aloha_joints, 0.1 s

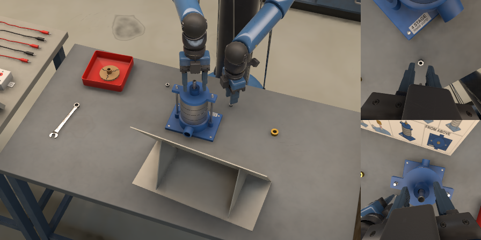R joints -28 11 93 -2 -90 6, 502 -1 202, 22 9 -97, 37 -93 0, 52. L joints -20 -4 84 0 -80 -30, 381 103 51, 0 0 -100, -77 -64 0, 26. Torso joints 845. Base. Camera 1539 324 1426, -57 -21 -79, -32 95 -1
[-0.357, -0.061, 1.460, 0.001, -1.403, -0.523, 0.28, -0.485, 0.185, 1.628, -0.030, -1.571, 0.104, 0.56, 0.845, 0.000, 0.000, 0.000]

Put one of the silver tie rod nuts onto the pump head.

[-0.358, -0.038, 1.355, 0.000, -1.321, -0.523, 0.28, -0.475, 0.180, 1.704, -0.018, -1.651, 0.059, 0.28, 0.845, 0.000, 0.000, 0.000]
